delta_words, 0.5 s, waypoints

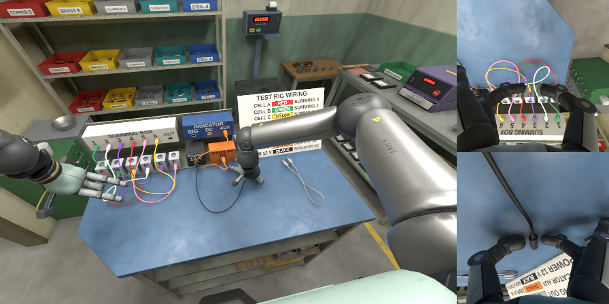R 100 666 481, 15 94 32, -76 -10 65, 23, tips 0 -20 126, 23 102 129, 0 20 131, -23 101 131. L -416 480 285, 0 98 22, -100 1 -1, 21, tips 0 20 129, 23 -103 129, 0 -18 131, -23 -103 129. Base. Camera 1516, 0 72 69, 100 0 0

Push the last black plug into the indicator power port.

R left 2 down 1 tipaway 0 open 3t500497505i500501500m500500500r500502498 L left 1 down 1 away 1 tipaway 0 close 1t500500500i500500500m500501500r500500500 B500501500
